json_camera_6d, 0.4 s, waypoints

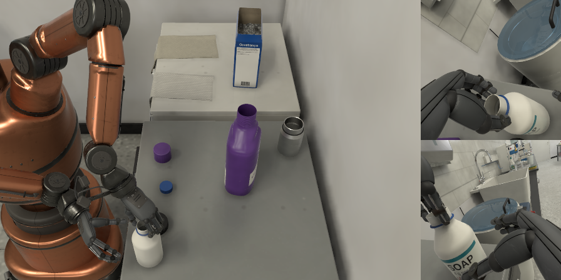R -230 249 1048, 92 27 27, -2 74 -68, 81, tips 13 -10 103, 18 89 104, 3 90 105, -11 90 102. L -163 214 1001, -2 69 73, -85 -39 35, 40, tips 12 -12 104, 18 -64 105, 3 -66 106, -10 -60 102. Camera 1033, 1 -68 -73
{"right": {"position": [-0.230, 0.249, 1.048], "rotation": [0.380, -0.620, -0.686, -0.016, 0.737, -0.676], "gripper": 0.081, "thumb": [0.013, -0.010, 0.103], "index": [0.018, 0.089, 0.104], "middle": [0.003, 0.090, 0.105], "ring": [-0.011, 0.090, 0.102]}, "left": {"position": [-0.163, 0.214, 1.001], "rotation": [-0.523, 0.613, -0.592, -0.852, -0.392, 0.347], "gripper": 0.040, "thumb": [0.012, -0.012, 0.104], "index": [0.018, -0.064, 0.105], "middle": [0.003, -0.066, 0.106], "ring": [-0.010, -0.060, 0.102]}}

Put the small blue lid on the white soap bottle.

{"right": {"position": [-0.226, 0.249, 1.047], "rotation": [0.381, -0.620, -0.686, -0.017, 0.737, -0.676], "gripper": 0.081, "thumb": [0.013, -0.010, 0.103], "index": [0.018, 0.089, 0.104], "middle": [0.003, 0.090, 0.105], "ring": [-0.011, 0.090, 0.102]}, "left": {"position": [-0.163, 0.205, 0.991], "rotation": [-0.524, 0.613, -0.592, -0.852, -0.393, 0.347], "gripper": 0.057, "thumb": [0.012, -0.003, 0.104], "index": [0.018, -0.075, 0.105], "middle": [0.003, -0.075, 0.106], "ring": [-0.010, -0.076, 0.102]}}
